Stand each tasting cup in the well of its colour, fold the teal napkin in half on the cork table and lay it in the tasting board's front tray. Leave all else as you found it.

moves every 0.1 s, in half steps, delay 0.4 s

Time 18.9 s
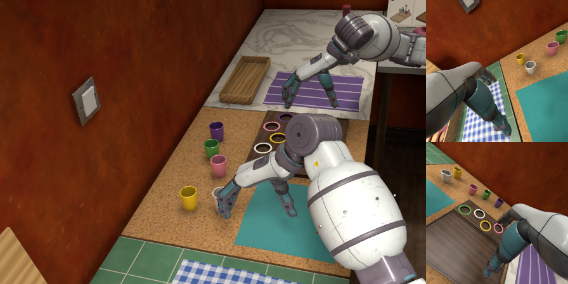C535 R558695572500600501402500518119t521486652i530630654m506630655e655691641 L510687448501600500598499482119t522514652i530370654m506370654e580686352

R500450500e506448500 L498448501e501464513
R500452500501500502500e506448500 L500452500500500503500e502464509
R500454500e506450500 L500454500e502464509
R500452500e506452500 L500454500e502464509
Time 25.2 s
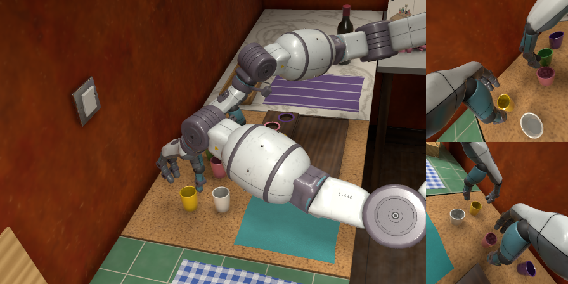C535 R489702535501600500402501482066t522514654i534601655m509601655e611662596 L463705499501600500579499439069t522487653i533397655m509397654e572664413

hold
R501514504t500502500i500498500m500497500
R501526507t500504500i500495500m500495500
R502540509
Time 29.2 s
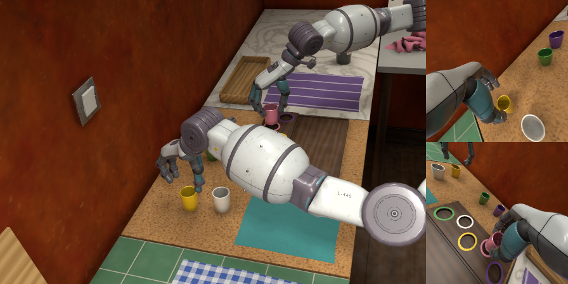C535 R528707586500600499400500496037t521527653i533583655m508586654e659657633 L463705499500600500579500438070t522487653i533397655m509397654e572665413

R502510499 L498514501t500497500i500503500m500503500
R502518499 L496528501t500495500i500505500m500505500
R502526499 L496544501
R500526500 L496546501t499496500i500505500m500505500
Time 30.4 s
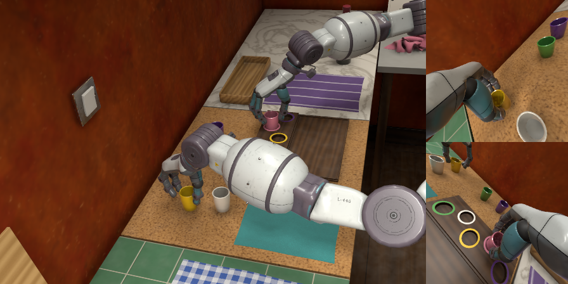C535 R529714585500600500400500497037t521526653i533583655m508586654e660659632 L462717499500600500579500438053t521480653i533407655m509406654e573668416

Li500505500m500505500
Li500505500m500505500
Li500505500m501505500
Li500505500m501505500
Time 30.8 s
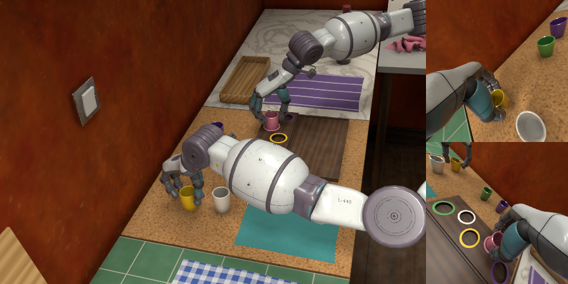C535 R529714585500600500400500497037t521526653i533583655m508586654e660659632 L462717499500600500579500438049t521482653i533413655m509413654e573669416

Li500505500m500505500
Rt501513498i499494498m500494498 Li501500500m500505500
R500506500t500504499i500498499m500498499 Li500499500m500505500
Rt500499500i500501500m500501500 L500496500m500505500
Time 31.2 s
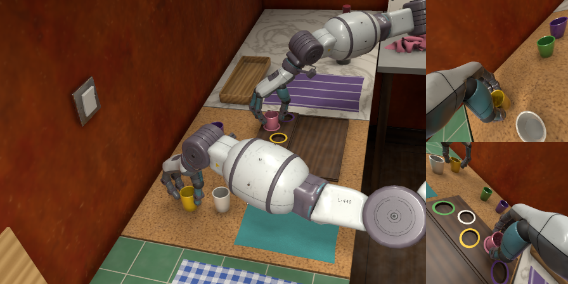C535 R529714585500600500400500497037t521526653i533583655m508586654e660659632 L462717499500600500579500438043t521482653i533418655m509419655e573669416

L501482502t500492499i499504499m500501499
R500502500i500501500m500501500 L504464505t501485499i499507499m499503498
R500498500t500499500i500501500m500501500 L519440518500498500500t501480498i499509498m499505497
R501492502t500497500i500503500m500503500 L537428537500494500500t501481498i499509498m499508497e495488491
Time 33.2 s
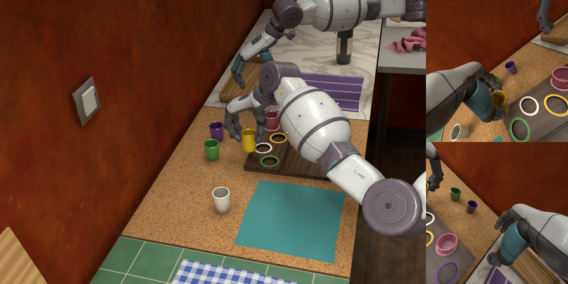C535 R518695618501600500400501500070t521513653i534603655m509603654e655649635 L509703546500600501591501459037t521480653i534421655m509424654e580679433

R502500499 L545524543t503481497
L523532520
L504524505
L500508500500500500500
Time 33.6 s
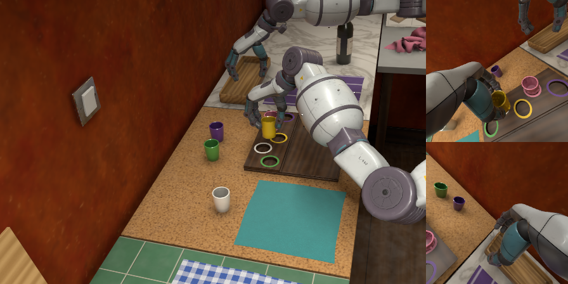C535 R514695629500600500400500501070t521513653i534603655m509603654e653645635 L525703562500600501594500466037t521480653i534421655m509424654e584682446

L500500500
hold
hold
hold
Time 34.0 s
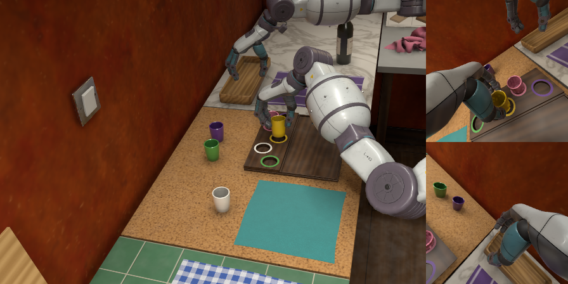C535 R514695629500600500400500501070t521513653i534603655m509603654e653645636 L531708567500600500595500468037t522480653i534421655m509424654e588685451

L499506496501500502500
L496514493503500503500
L498522491
L499524496e502508490
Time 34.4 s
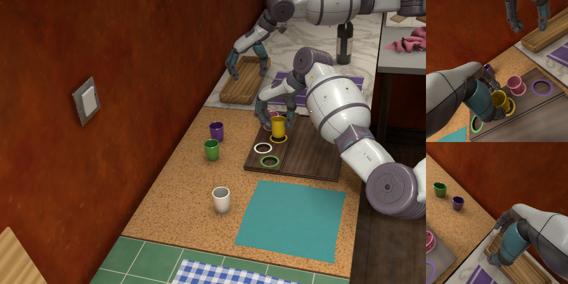C535 R514695629500600500400500501070t521513653i534603655m509603654e653645636 L531708567500600500595500468037t522480653i534421655m509424654e588685452

L500524500e502506493
L500522500e502504496
Lt501481497m499506498
L497520497
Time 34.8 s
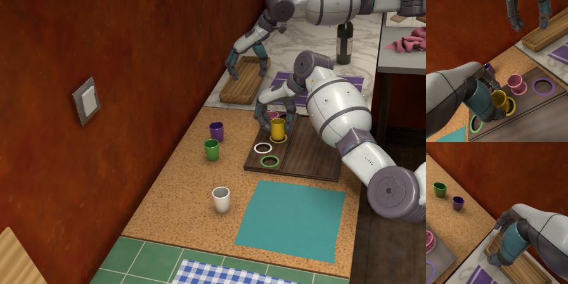C535 R514695629500600500400500501070t521513653i534603655m509603654e653645636 L530711566499600501595502468037t522480653i534421655m509424654e589686450

hold
L496518495500498500500
hold
L497508497t499482498i498511497
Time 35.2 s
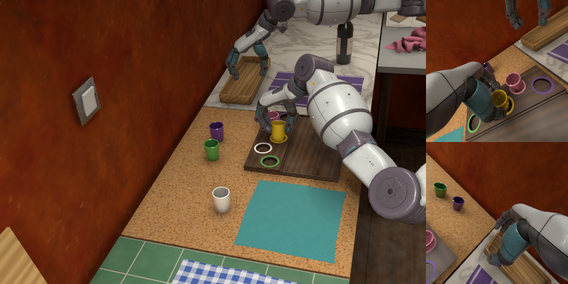C535 R514694629500600500400500501070t521513653i534603655m509603654e653645636 L531712567498600502595502468036t523480653i534421655m509425654e589686449

Lt499487499i498508498m500502499
L497506497t500496500i499503500m500501500
L497504497t500501500i501500500m500500499
L497502497i500499500m500499500
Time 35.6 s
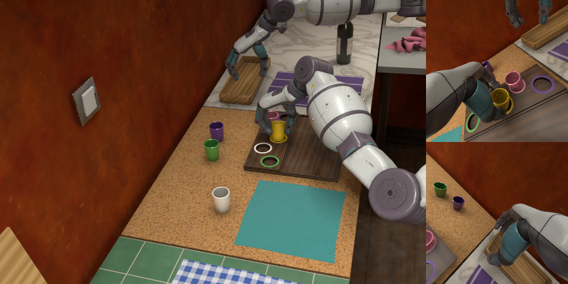C535 R514695629500600500400500501070t521513653i534603655m509603654e653645636 L531714567499600502595502469035t523479653i534421655m509427653e589687449

Lt500501500
L500498500i500499500m500498501
R497500497 L500492500t500502499i500497499m500496500
R488504484 L500478500t499505499i500492499m500490500
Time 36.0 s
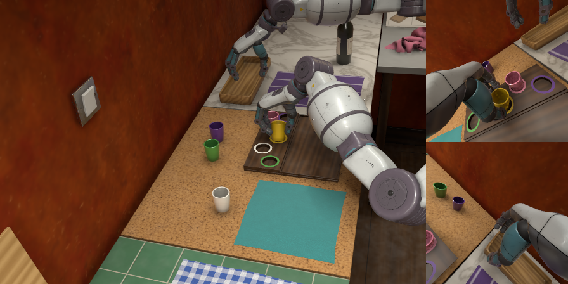C535 R514695629500600500400500501070t521513653i534603655m509603654e653645636 L530714566499600502595502469037t523481653i534420655m509427653e589687449

R476508463 L500462500t499507500i500486500m500483501
R458514436500498500500 L495440494500502500500t499508500i500484500m500479501
R444516414 L487428482t499509501i500485500m500481501
R436520402500496500500 L469444455499506498500t499506500m500487500e473476466
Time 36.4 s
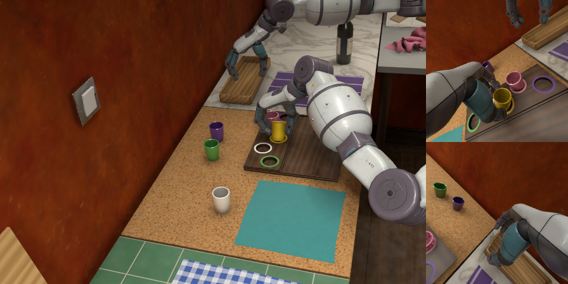C535 R514695629500600500400500501070t521513653i534603655m509603654e653645635 L530713566498600502595502469041t523482653i534418655m509424653e589687449

R435520401 L455476430499510498500t500502500e475486437
R435520401 L442500412499512498500e482496418
R433518399501498502500 L440508409502514499500t500498500e486500414
R436518402501496502500 L438510408500514500500t500497500e489496414
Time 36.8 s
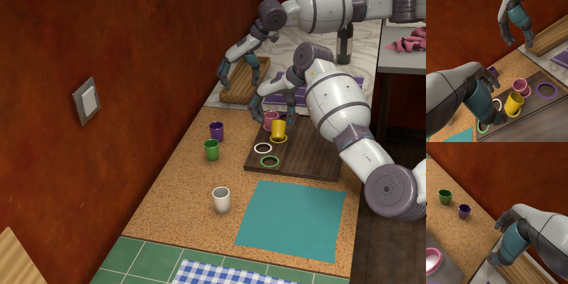C535 R505698615500600500400500500070t521513653i534603655m509603654e645648631 L529701564498600502595502468071t522492653i534400655m509401654e586684449

R440522407 L440512407499512498500t500497500
R451514426 L440508409499512498500t500497500
R467512447 L440510409500512500500t500497500
R485506473 L441510408500512500500t500497500
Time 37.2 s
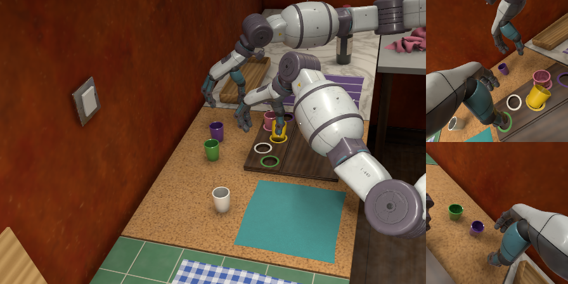C535 R491702594500600500400500498070t521513653i534603655m509603654e630652620 L518700547499600501591502459075t521492653i534397654m509397654e582682434

L441510408500514500500e497486426
L441510408500514500500e495480430
R500500500500498500500 L440510409499512498500
L440510409500512497500
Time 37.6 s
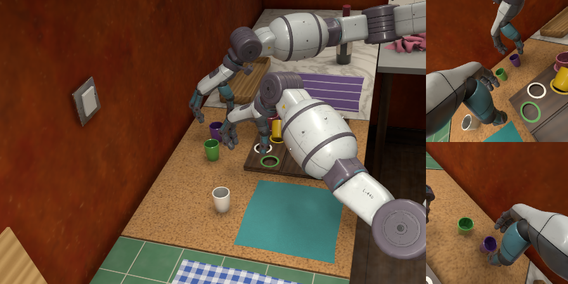C535 R482705580500600500400500497070t521513653i534603655m509603654e619654610 L506703528499600501587501451072t522489653i534397654m509397654e581681419

L441508414502512499500
L455508430500510500500
L469504453
L485502476500502500500
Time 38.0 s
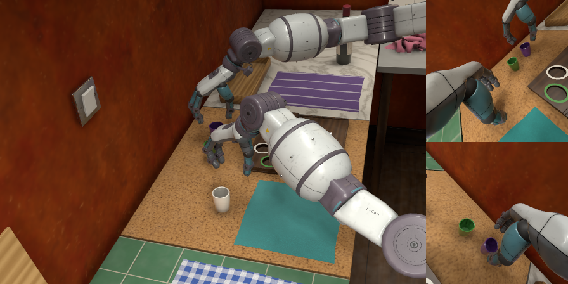C535 R482705580500600500400500497070t521513653i534603655m509603654e619654609 L494704509500600500582500443070t522488653i534397654m509397654e581677405

R500500503
hold
hold
R500512500t500502500i500498500m500498500
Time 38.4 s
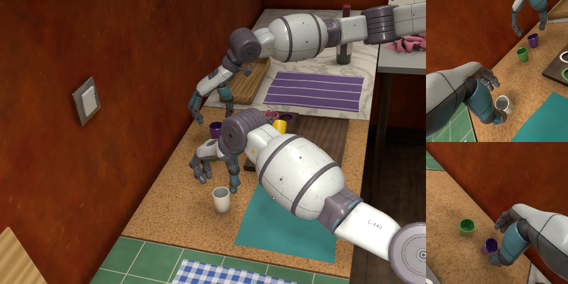C535 R482705580500600500400500497070t521513653i534603655m509603654e619654609 L485706496500600500579500438070t522488653i534397654m509397654e581674397

R503526500t500505500i500495500m500495500
R504542502
R503546503t500505500i500495500m500495500
R501544502t500504500i500495500m500495500
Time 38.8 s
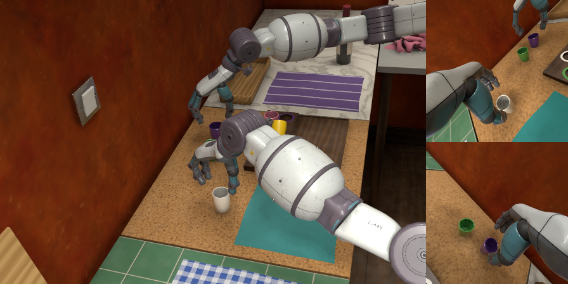C535 R482705580500600500400500497070t521513653i534603655m509603654e618654609 L485706496500600500579500438070t522488653i534397654m509397654e581674397

R500534500t500504500i500495500m500495500
R500520500t500504500i500495500m500495500
Rt500504500i500495500m500495500
Rt500504500i500495500m500495500
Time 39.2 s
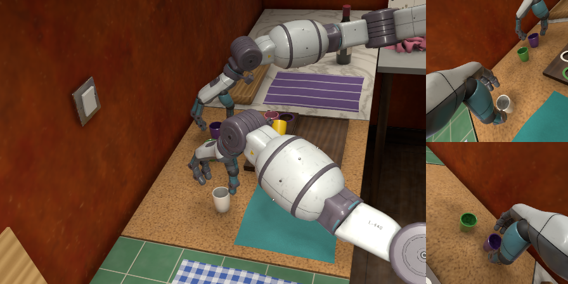C535 R483713581500600500400500497059t521518653i534598655m509598654e619656609 L485706496500600500579500438070t522488653i534397654m509397654e581674397

Rt500504500i500495500m500495500
Rt500504500i500495500m500495500
Rt500504500i500495500m500495500
Rt500499500i500495500m500495500
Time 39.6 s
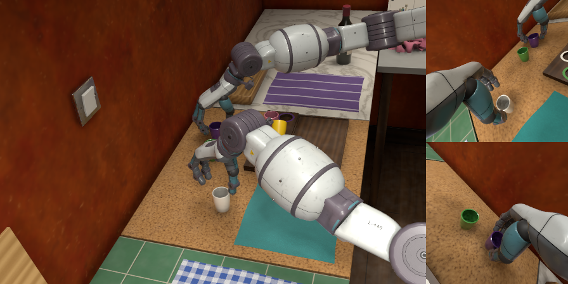C535 R483716581500600500400500497049t521522653i534591655m509591654e619658608 L485706496500600500579500438070t522488653i534397654m509397654e581674397

Rt500501500i500499500m499500500
Rt500508499i499498499m500498499
Rt501516497i499496498m500496498
R500498500t501518496i499493498m500493497
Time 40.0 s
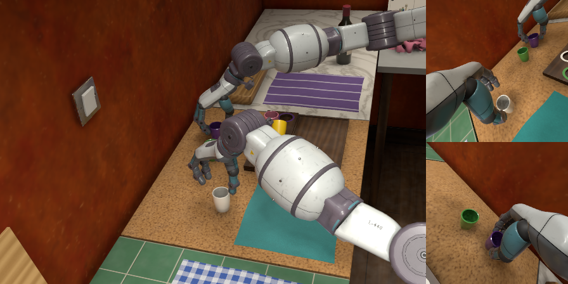C535 R483716581500600500400500497040t521525653i534586655m509586654e620658608 L485706496500600500579500438070t522488653i534397654m509397654e581674397

R500482500
R500460500i499491499m499492498
R503430500
R507410502500502500500i499491498
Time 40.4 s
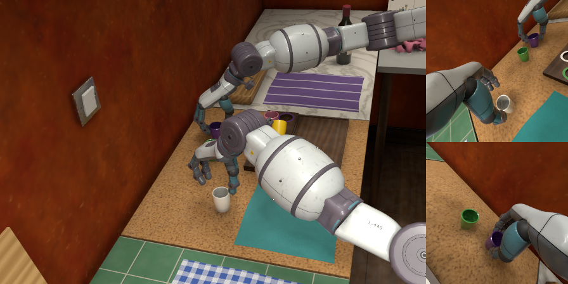C535 R483717581500600500400500497038t521527653i533586654m509586654e620658608 L485706496500600500579500438070t522488653i534397654m509397654e581674397

R529408509500506500500
R555430518499510498500e542482545
R582460527499514498500e567496556
R596486531499516498500
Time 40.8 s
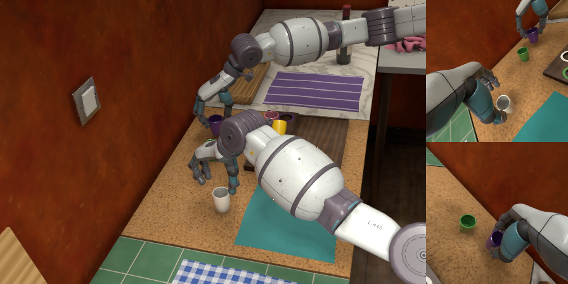C535 R483707580500600500400500497037t521528653i534586655m508585654e619655609 L485706496500600500579500438070t522488653i534397654m509397654e581674397

R604498531499516498500
R605502533499516498500
R605502533499518498500
R604502531500518497500
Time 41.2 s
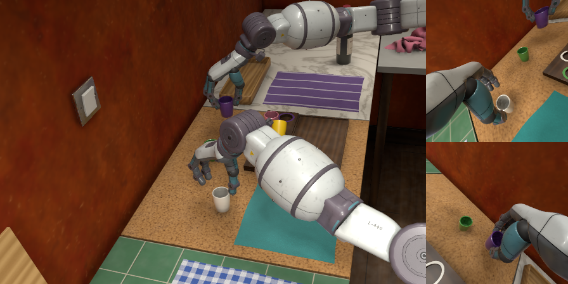C535 R495694584499600500400499505037t521527653i534585654m508585654e627651618 L485706496500600501579500438070t522488653i534397654m509397654e581675397

R604502531500518497500
R604504531500516497500
R597512529499516498500
R585522524499514498500
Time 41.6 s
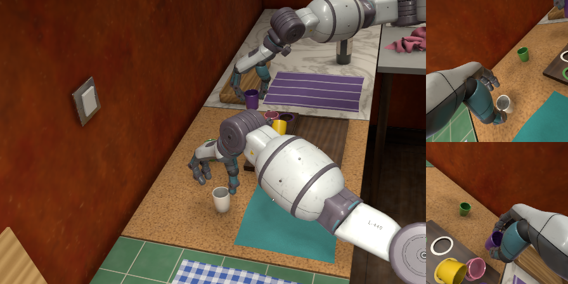C535 R516694591499600500401499517037t521527653i534585654m508585654e646650630 L485706496500600501579500438070t522488653i534397654m509397654e581674397

R557542517500510497500
R529556509
R508558503
R500544503499500498500
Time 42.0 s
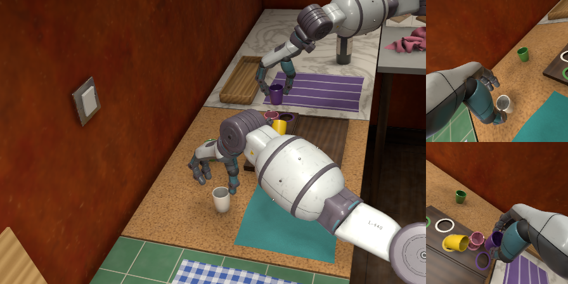C535 R536695597499600500404499528037t521527653i534585654m508585654e664646639 L485706496500600501579500438070t522488653i534397654m509397654e581674397

R500524500
hold
R502500499
hold
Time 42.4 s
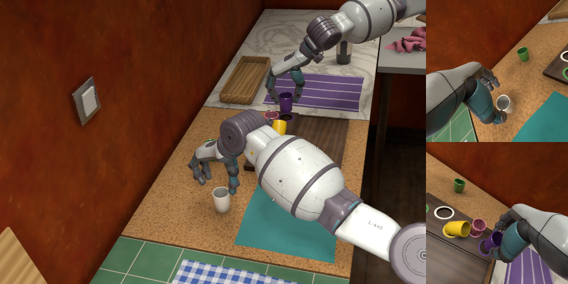C535 R542706599500600500405500531037t521527653i534585654m508585654e671646641 L485706496500600500579500438070t522488653i534397654m509397654e581674397

R499502498 L500504500t500498500i500502500m500502500
R500508497 L500514500t500495500i500505500m500505500
R502518496 L500524500t500495500
R503524497 L500536500t500495500i500505500m500505500
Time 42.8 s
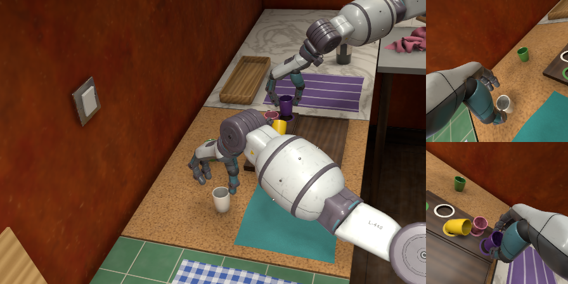C535 R542708599500600500405500531037t521527653i534585654m508585654e671647641 L485706496500600500579500438070t522488653i534397654m509397654e581674397

R502526499 L500544500t499496500i500505500m500505500
R500524500t502516497 L503544500t499496500i500505500m500505500
R500522500 L501534502t500496500i500505500m500505500
L500518500t500496500i500505500m500505500
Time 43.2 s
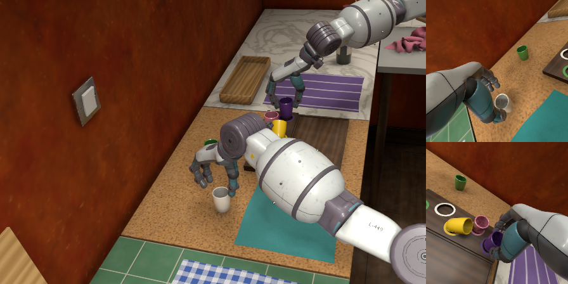C535 R542710598500600500405500531037t521527653i534585654m508585654e671648640 L485709496500600500579500438062t522484653i534401655m509401654e581675397

Lt500496500i500505500m500505500
Lt500496500i500505500m500505500
R500504500 Lt500496500i500505500m501505500
Lt500496500i500505500m501505500
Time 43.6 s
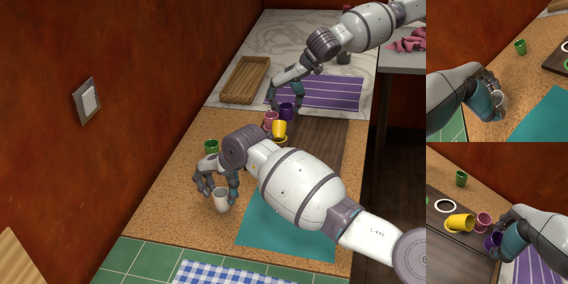C535 R542714598500600500405500531037t521527653i534585654m508585654e671650640 L485717496500600500579500438051t521479653i534407655m509407654e583678397

Lt500501500i500505500m500505500
Lt500501500i499500500m500505500
Lt500496499i499502499m500501499
Lt501487498i499503499m500502499
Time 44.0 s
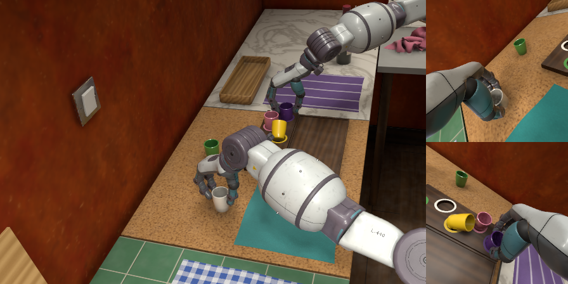C535 R542714598500600500405500531037t521527653i534585654m508585654e671650640 L486717496500600500579500438042t521475653i534413655m509413654e583679397

Lt501483497i499507498m500504498
Rt501512498i499494499m500495498 L500496500t501487498i500506499m500504499
R500506500t500504500i500498500m500498500 L500480503i499507499m500505499
Rt500499500i500501500m500501500 L504458507500502500500e486480496
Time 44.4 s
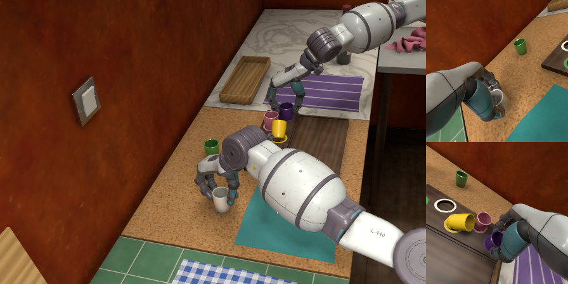C535 R542714598500600500405500531037t521527653i534585654m508585654e671650640 L486717496500600500579500438040t521476653i533415654m509416654e583679397

L515436529500506500500m499506498
R501504502i500501500m500501500 L529426552500510500500t501487498
R501498502t500499500i500501500m500501500 L546446580500512500500t501485497i499508498
R501494502t500497500i500503500m500503500 L553472594500514500500t501483497i499509498m500507498
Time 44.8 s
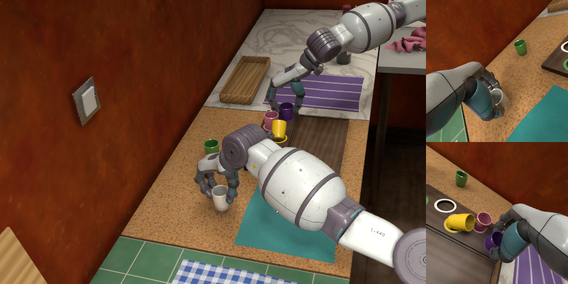C535 R542715598500600500405500531039t521526653i534585654m508585654e671650640 L486715496500600501579500438038t521474653i534415655m509416654e583678397

R500482500t500493500i500509500m500509500 L560496602499518498500
R500464500t500491500i500511500m500512500 L557498602500518500500t501484497
R502436499t500489500i500512500m500513500 L558500600500518500500
R506418492500496500500i500509500m501509500 L560500602500518500500e494500561
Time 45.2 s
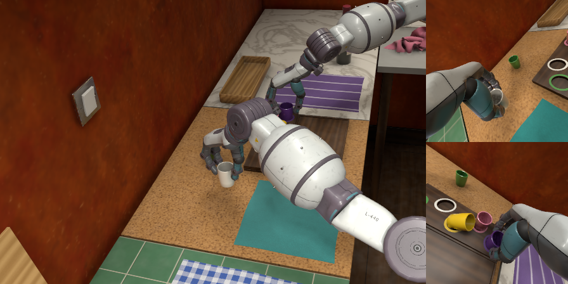C535 R543715598500600500405500531042t521525653i534587654m508587654e671650640 L492703508500600501574501433037t521473653i533415655m509416654e580674401

R520426477500488500500t500496500 L560498602500518500500e494498563
R535450461500478500500 L558498600500516500500e498498565
R548476448500470500500 L557506596502516499500e501502565
R551486440500466500500 L551510589502514499500
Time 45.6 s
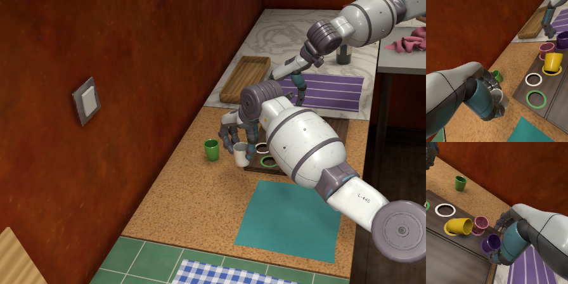C535 R543706598500600500405500531064t521515653i534600655m508600654e672647641 L504703529500600500565500424037t521473653i534415655m509416654e578676413

R554494437499466498500 L536526559500510500500
R551494440499466498500 L518532530501506502500
R540494452499474498500 L504526507
R526496466497482500500
